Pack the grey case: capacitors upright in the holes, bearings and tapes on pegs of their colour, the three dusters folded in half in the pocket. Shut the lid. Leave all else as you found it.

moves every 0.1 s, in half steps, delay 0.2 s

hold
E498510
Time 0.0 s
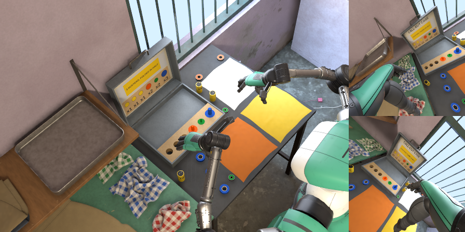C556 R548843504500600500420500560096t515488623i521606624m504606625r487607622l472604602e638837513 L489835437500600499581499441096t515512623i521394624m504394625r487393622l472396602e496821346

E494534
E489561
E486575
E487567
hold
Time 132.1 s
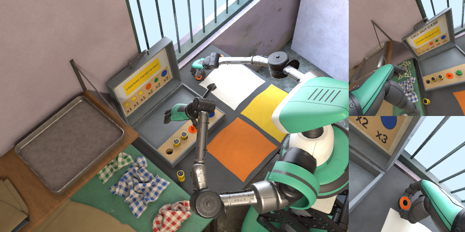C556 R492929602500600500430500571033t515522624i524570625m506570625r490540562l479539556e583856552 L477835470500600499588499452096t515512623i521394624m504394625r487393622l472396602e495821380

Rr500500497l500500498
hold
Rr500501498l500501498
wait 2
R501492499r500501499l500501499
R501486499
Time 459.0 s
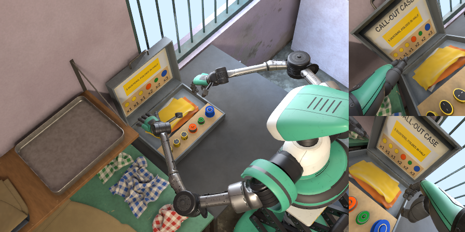C556 R492897551493600500421495561026t515526624i523567625m506567625r490540566l479539560e601845541 L441898499500600508560506420002t555405584i528371611m503405626r484391619l461397600e479862395

Li500511505r503526445l515533454
Lt492503501i500507503
Lt499502501m500500493r500499492l501499491
Ri500501500 Lm500499495l500499497
Rt515504500i501511501m500505502r500500501 Lt501502500l500499498
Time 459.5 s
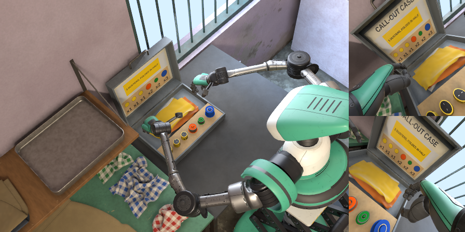C556 R492897551493600500421495561026t515526624i523567625m506567625r490540566l479539560e601845541 L441898499500600508560506420000t532421594i529389621m506461569r490463559l478463558e479862395

Rt539524492i503535498m500524505r500500517l500499506 Lt500501500l500500498
Rt550544477i503558486m500556498r497527548l497507529
Rt536558462i502560474m499568484r493578546l488542544
Rt502558455i500537478m498557474r493598516l480577523
Rt487538470i500515488r496577485l481571499
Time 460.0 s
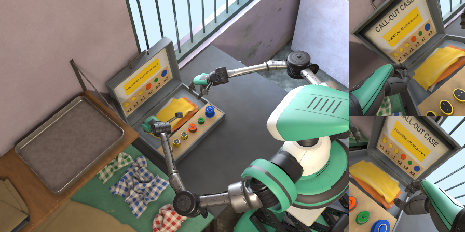C556 R492897551493600500421495561040t562556612i526613620m506607629r488549602l480541579e601845541 L441898499500600508560506420000t533422595i529390621m506460564r490462559l478463555e479862395

Rt491514489i500506494m499508494r500528486l494539486
Rt497502500i501500501m500490508r500504497l500513490
Rt496493510i502490509m500446522r501477513l502497502
Rt488486515i502477518m500403496r504425510l507459514
Rt479480515i502480514m501408454r507403471l516423493
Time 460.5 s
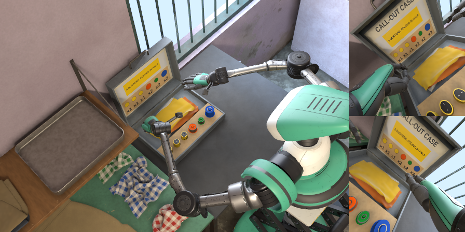C556 R492897551493600500421495561025t559600577i527639602m505641613r483637605l460618590e601845541 L441898499500600508560506420000t533422595i529390621m506460564r490462559l478463555e479862395

Rt479484509i500481511m503447440r506429445l516429462
Rt487491503i500489505m501487461r503472449l516465453
Rt494497500l506495470
Rt499498501m500501494r500500494
R500502500m500501496r500501495l500500496 L500500500
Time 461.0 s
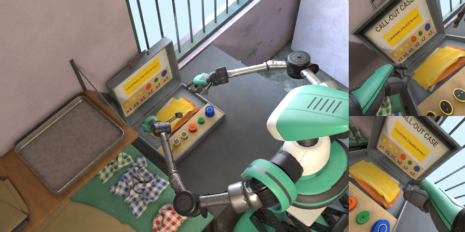C556 R492897551493600500421495561000t534580594i529611621m506539568r490537565l478537561e601845541 L441898499500600508560506420000t533422595i529390621m506460564r490462559l478463555e479862395

R496508501t500498501 L498508504497500500500
R490516503500502497500t500499500r500500498 L495516509497498500500
R485524504500504497500t499499500r500500499 L492522512
R483528504500504497500 L489526512499498498500
R483530504500504497500 L490530513497496500500
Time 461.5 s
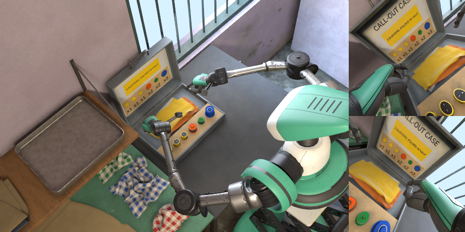C556 R491899551494600500421496562000t533578595i529610621m506540564r490537559l478537554e598846540 L440901501501600506560505420000t533422595i529390621m506460564r490462559l478463555e479863398

R481530502500506497500 L493530513497496500500
R483532501 L494532512497496500500
R483532501502504499500 L494534512
R484534500502506499500 L496536511498498501500
R483534498 L500534510497498500500
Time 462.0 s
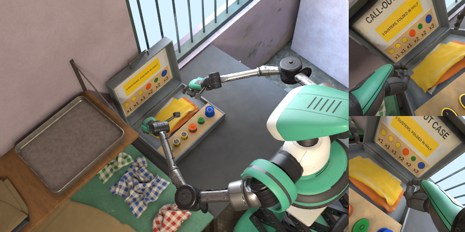C556 R486908552497600500424498565000t532578595i529610621m506540564r490537559l478537554e591849536 L438909504502600504563502422000t533422595i529390621m506460564r490462559l478463555e481865404

R485534497500502500500 L501534507
R486534496 L502532509e505504509
R488532494 L502532506
R489528496 L502528506
R492526496 L504528505
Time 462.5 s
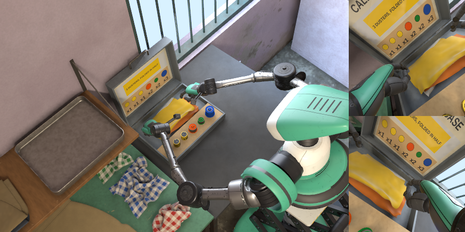C556 R482918551498600500426498567000t532578595i529610621m506540564r490537559l478537554e585853531 L438919507502600502563501423000t533422595i529390621m506460564r490462559l478463555e482867407

R493522495 L504522505
R497512497 L501512502
hold
hold
R500500500
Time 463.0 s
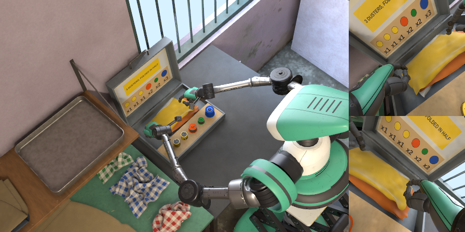C556 R480923550497600500426498567000t532578595i529610621m506540564r490537559l478537554e583855529 L438924508502600503564501423000t533422595i529390621m506460564r490462559l478463555e484869409

L502500499
hold
R500500500 L500502500
R500502500 L500504500
R500506500 L500504500
R502506499 L500504500
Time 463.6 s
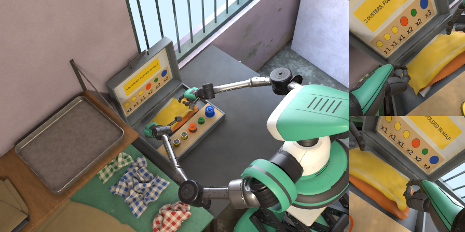C556 R480923551497600500426498567000t532578595i529610621m506540564r490537559l478537554e583856529 L438925508502600503564501423000t533422595i529390621m506460564r490462559l478463555e484869409

R502504499 L500504500
R500504500 L502504499
R500504500 L502504499
R500504500 L500504500
R500504500 L500504500
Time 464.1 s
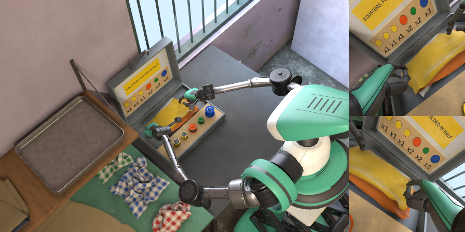C556 R480925550497600500426498567000t532578595i529610621m506540564r490537559l478537554e582856528 L438926507502600503564501423000t533422595i529390621m506460564r490462559l478463555e484870409

R500504500 L501504502
R500504500 L500504500
R500504500 L500504500
R500504500 L500504500
R500504500 L500504500
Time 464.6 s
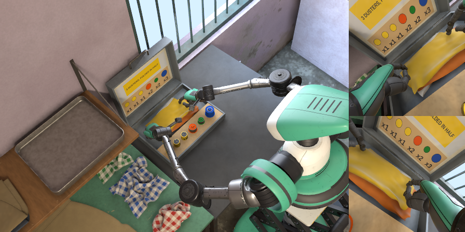C556 R480927551497600500426498567000t532578595i529610621m506540564r490537559l478537554e582857528 L438928508502600503564501423000t533422595i529390621m506460564r490462559l478463555e484870409

R502504499 L500506500
R502504499 L502506499
R500504500 L502504499
R500504500 L500504500
R502506499 L500506500
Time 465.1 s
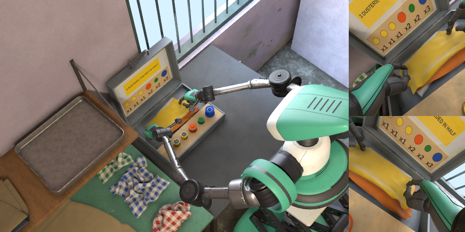C556 R480928551497600500426498567000t532578595i529610621m506540564r490537559l478537554e582858527 L438929508502600503563501423000t533422595i529390621m506460564r490462559l478463555e485871409

R500506500
R500504500 L502504499500498500500
R500498500 L500500500500500500500
hold
Li500501500
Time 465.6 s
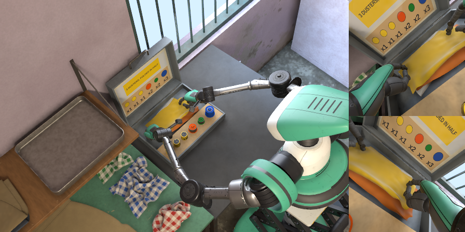C556 R480929550497600500426498567000t532578595i529610621m506540564r490537559l478537554e582858527 L439930508501600503564502423000t533422595i529389621m506460564r490462559l478463555e485871409

Ri500499501
Li499501500
hold
Ri500499500
R500502500 L499502498
hold
L500504500
R500504500 Li500501501
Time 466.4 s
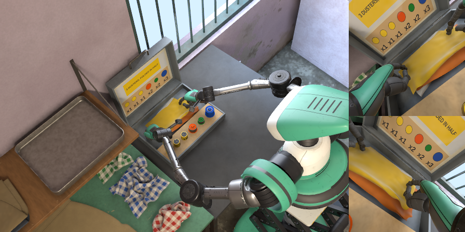C556 R480928551497600500426498567000t532578595i529610621m506540564r490537559l478537554e582858527 L438930508501600503564502423000t533422595i528390621m506460564r490462559l478463555e485871409

hold
R500502500 Li500502501
L500504500
hold
R500504500
Li501501500
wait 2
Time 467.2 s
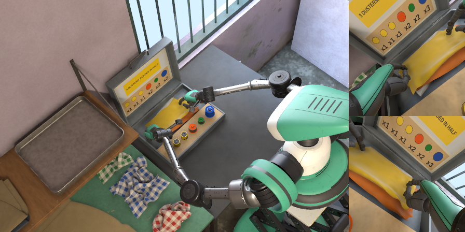C556 R480929551497600500426497567000t532578595i529610621m506540564r490537559l478537554e582858527 L438930508501600504564502423000t533422595i529390621m506460564r490462559l478463555e485871409

hold
R497504500 L502504499
L500504497
R494502499 L501504494i500502501
L501504494
R494504499 L501504494
R494502499i501501500 L501504494i499504502
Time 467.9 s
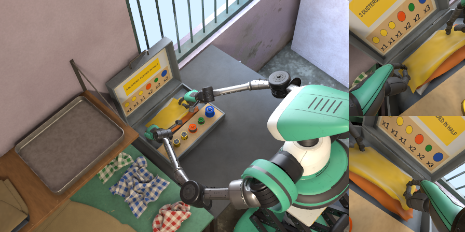C556 R479929551497600500426497567000t532578595i528609622m506540564r490537559l478537554e581858526 L438930507501600504564502423000t533422595i530388620m506460564r490462559l478463555e485871408

R494502499 L502504493i498505502
R494502499 L502504493
R494502499 L501504494i498506502
R494502499 L501506494i498506502
R494502499 L499506493
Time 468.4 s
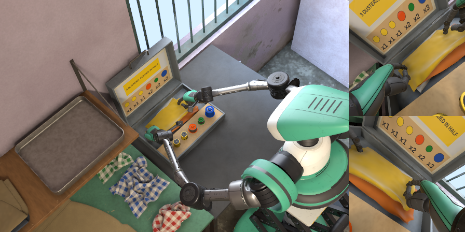C556 R478929551497600500426498567000t532578595i529610622m506540564r490537559l478537554e580858525 L439930506501600504563502423000t533422595i529389621m506460564r490462559l478463555e485871407

Ri501500499 Li499506502
hold
Li499506502
hold
Li498506502
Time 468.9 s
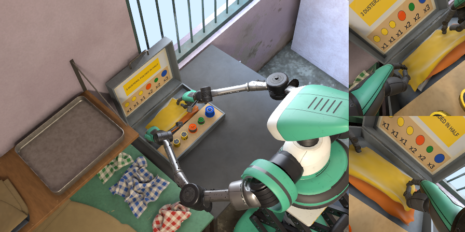C556 R477929551497600500426498567000t532578595i529610620m506540564r490537559l478537554e579858524 L439930505501600504563502423000t533422595i529390621m506460564r490462559l478463555e485871406

Ri501500501 L500504497
R498498501 L500502497i498506502
R498496501 L500498497i498506502
R500494500 L502496499
Ri499499500 L502496499499498498500
R500496500
Li500502501
L500500500i500500501
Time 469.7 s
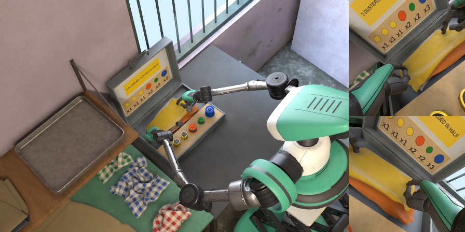C556 R477928551497600500426498567000t532578595i529610621m506540564r490537559l478537554e579858525 L439930505502600503564502423000t533422595i528394622m506460564r490462559l478463555e484871405

hold
Li501499500
Li501498499
L502502499
R497500500 L502500496i501498499
R494500499 L501500494i501498499
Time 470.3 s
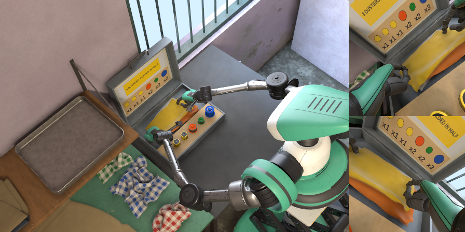C556 R477928551497600500426498567000t532578595i529609621m506540564r490537559l478537554e579857525 L439929504502600503564502423000t533422595i528393623m506460564r490462559l478463555e484871405

R494500499 L501500494i501498499
R494500499 L502500493
R496500501 L502500493i500499499
R496498501 L502500493
R494498499 L501500494i499500500
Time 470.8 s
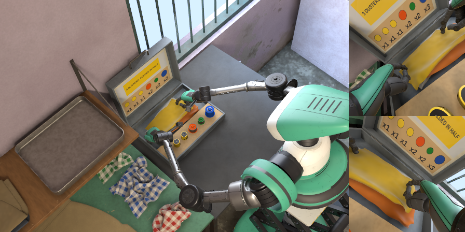C556 R476928551497600500426498567000t532578595i529609621m506540564r490537559l478537554e577858523 L439930503502600503564501423000t533422595i530389621m506460564r490462559l478463555e484871404

R494498499 L501498494
R497500500 L501498494
Li500501501
R500500500
hold
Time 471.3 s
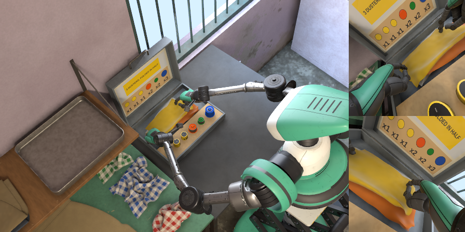C556 R475928551497600500426498567000t532578595i529609621m506540564r490537559l478537554e576857522 L439930501502600503564501423000t533422595i529389621m506460564r490462559l478463555e484871402

Li500502500
R500498500 L500498500
R502490499 L502492499
R502482499 L502484499
R503476500 L500480497i500499500
R504472502500502497500 L502478496
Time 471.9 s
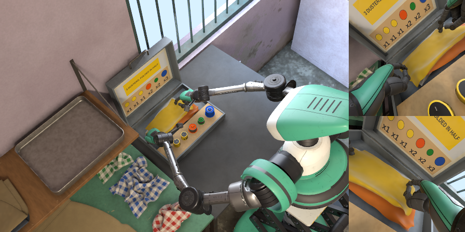C556 R475926550497600500426498567000t532578595i529609621m506540564r490537559l478537554e576857522 L439928501502600503564501423000t533422595i529391621m506460564r490462559l478463555e484871402

R506472501 L501476494499500498500
R507474502 L498474494
R509474505 L498474494
R511472507 L498474494
R516474510 L494474492
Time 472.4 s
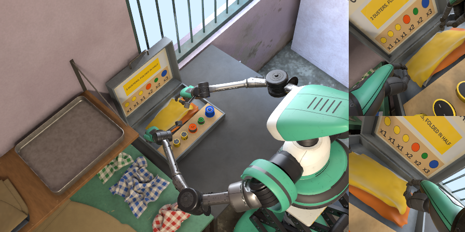C556 R476919551499600500426499568000t532578595i529609621m506540564r490537559l478537554e579853526 L439922500502600503564501423000t533422595i529390621m506460564r490462559l478463555e482869400

R519474513 L492474491
R518476516 L492474491
R520478518 L491476489
R521482516 L490478488
R522484518 L491480489
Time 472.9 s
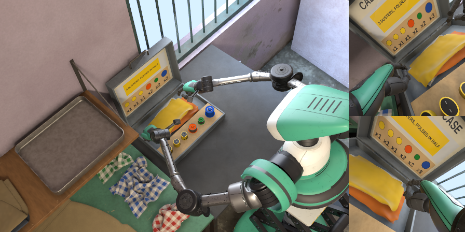C556 R481912555498600500426499568000t532578595i529609621m506540564r490537559l478537554e584850531 L437915497502600503564501423000t533422595i529390621m506460564r490462559l478463555e481867398

R520486518 L492482491
R517488515 L492484491
R510492510
L499496498
hold
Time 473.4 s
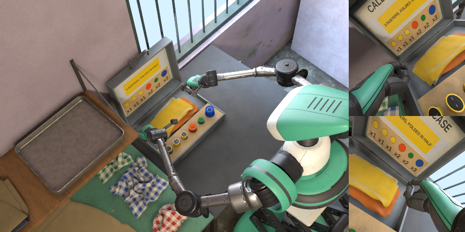C556 R485909559498600500426499568000t532578595i529609621m506540564r490537559l478537554e589849535 L435911495502600503564501423000t533422595i529390621m506460564r490462559l478463555e480865396

hold
hold
R502500499 L500504510500496503500
L501510520500494503500
L502514524498492504500
L500516526499492506500
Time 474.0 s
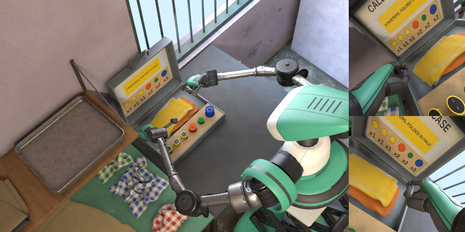C556 R486909559499600500426499568000t532578595i529609621m506540564r490537559l478537554e589849535 L435912497501600502566501425000t533422595i529390621m506460564r490462559l478463555e481866398

L501518527499492506500
L503522526499490506500
L502524524499490506500
L501526523499490506500
L501524520501490504500
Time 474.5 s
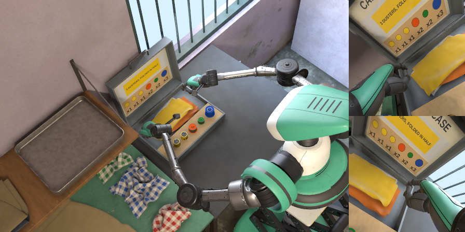C556 R486909559499600500426499568000t532578595i529609621m506540564r490537559l478537554e589849535 L435918504497600501572503431000t533422595i529390621m506460564r490462559l478463555e483868406

L501526517501492504500
L499528514e505502519
L499526511
L499522508
L502522506
